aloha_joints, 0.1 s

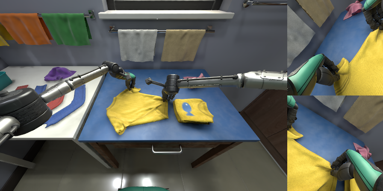R joints 108 34 -118 97 51 -63 99, 601 -125 767, 1 4 -100, 95 -31 0, 0, tips 13 35 126, 22 51 126, 4 50 126, -13 47 122, -28 51 109. L joints 85 24 -79 57 80 -48 -8, 697 82 766, 0 0 -100, -78 63 1, 1, tips 15 -36 125, 22 -52 126, 4 -52 126, -13 -47 121, -28 -53 109. Torso joints 173. Base. Head 0 33. Camera 180 0 1218, 70 0 -71, 0 -100 0
[1.475, 0.413, -1.384, 0.998, 1.388, -0.831, -0.148, 0.01, 0.015, -0.036, 0.125, 0.022, -0.052, 0.126, 0.004, -0.052, 0.126, -0.013, -0.047, 0.121, -0.028, -0.053, 0.109, 1.890, 0.592, -2.052, 1.695, 0.892, -1.094, 1.730, 0.00, 0.013, 0.035, 0.126, 0.022, 0.051, 0.126, 0.004, 0.050, 0.126, -0.013, 0.047, 0.122, -0.028, 0.051, 0.109, 0.173, 0.000, 0.000, 0.000, -0.001, 0.577]

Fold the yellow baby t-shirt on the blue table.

[1.471, 0.402, -1.384, 0.976, 1.393, -0.830, -0.162, 0.00, 0.015, -0.041, 0.124, 0.021, -0.047, 0.125, 0.004, -0.048, 0.125, -0.013, -0.047, 0.121, -0.028, -0.050, 0.109, 1.878, 0.576, -2.051, 1.667, 0.894, -1.085, 1.723, 0.00, 0.017, 0.062, 0.116, 0.020, 0.039, 0.121, 0.004, 0.045, 0.123, -0.013, 0.047, 0.122, -0.028, 0.049, 0.109, 0.173, 0.000, 0.000, 0.000, -0.002, 0.577]
